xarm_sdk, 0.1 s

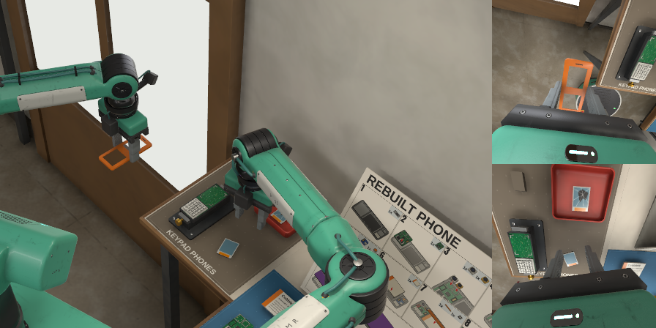R 671 -71 69, 0 0 -100, -5 -100 0, 44. L 659 235 120, 0 0 -100, -29 -96 0, 48. Camera -308 -538 1423, 60 30 -74, 49 -87 5
right.set_servo_cartesian([670.5, -71.0, 69.0, -179.9, 0.0, -3.2])
right.set_gripper_position(338)
left.set_servo_cartesian([658.8, 235.0, 119.6, -179.9, -0.1, -17.0])
left.set_gripper_position(373)

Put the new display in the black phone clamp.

right.set_servo_cartesian([630.9, -55.7, 62.2, -180.0, 0.0, 2.3])
left.set_servo_cartesian([659.1, 235.1, 119.4, -179.8, -0.1, -17.0])
left.set_gripper_position(298)
